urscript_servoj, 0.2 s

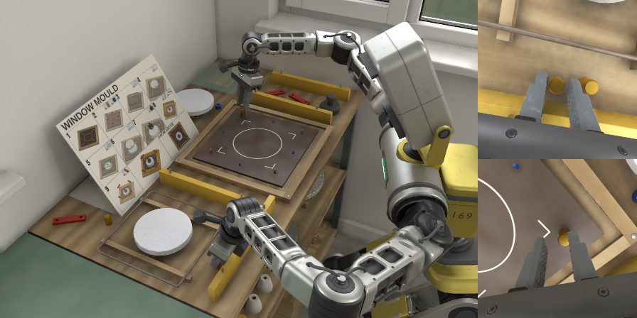R joints 121 58 -121 72 -68 83 -31, 514 -412 860, 13 12 -99, 65 -76 -1, 26. L joints 111 51 -109 107 -90 67 37, 496 197 813, 33 -12 -94, -34 -94 0, 25. Torso joints 218. Base. Camera 326 951 1773, 11 -76 -64, -99 -13 -2
servoj([2.1186, 1.0167, -2.1107, 1.2618, -1.1953, 1.4532, -0.5381]) # right
rq_move(195) # right
servoj([1.9358, 0.8842, -1.9110, 1.8683, -1.5746, 1.1628, 0.6427]) # left
rq_move(197) # left
set_torso([0.218])
set_base([0.000, 0.000, 0.0000])

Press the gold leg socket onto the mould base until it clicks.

servoj([2.1172, 1.0275, -2.1104, 1.3158, -1.2060, 1.4347, -0.4958]) # right
servoj([1.9185, 0.8843, -1.9178, 1.8723, -1.5943, 1.1468, 0.6506]) # left
set_base([0.000, 0.000, -0.0002])
